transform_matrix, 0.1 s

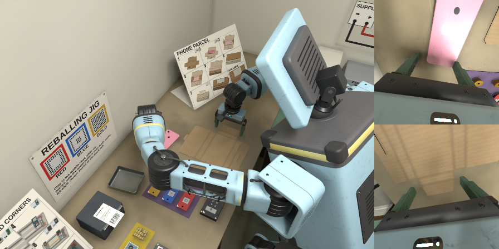R 468 -31 36, 0 0 -100, 94 35 0, 110. L 623 290 19, -1 0 -100, -98 -21 1, 86. Base. Camera -82 732 1017, 51 -47 -72, -67 -74 0
right matrix: -0.348 0.938 0.004 0.468 0.938 0.348 0.000 -0.031 -0.002 0.004 -1.000 0.036; gripper: 0.110
left matrix: 0.211 -0.977 -0.011 0.623 -0.977 -0.211 -0.002 0.290 -0.001 0.011 -1.000 0.019; gripper: 0.086
base: 0.000 0.000 0.000

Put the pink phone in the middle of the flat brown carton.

right matrix: -0.348 0.938 0.003 0.469 0.938 0.348 -0.001 -0.031 -0.002 0.003 -1.000 0.036
left matrix: 0.211 -0.977 -0.003 0.622 -0.977 -0.211 0.001 0.291 -0.002 0.003 -1.000 0.009; gripper: 0.062
